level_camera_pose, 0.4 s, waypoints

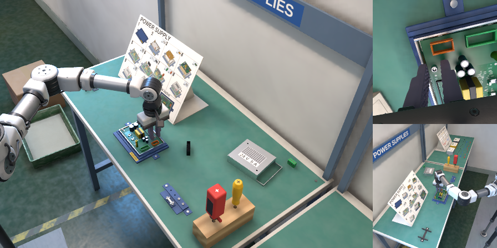R -118 1058 1026, 0 100 0, -82 0 -57, 17. Base. Camera 1094, 0 70 72, 100 0 0
R471765507500600500418500443017 B500500500

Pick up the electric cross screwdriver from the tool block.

R471762506500600499418500443017
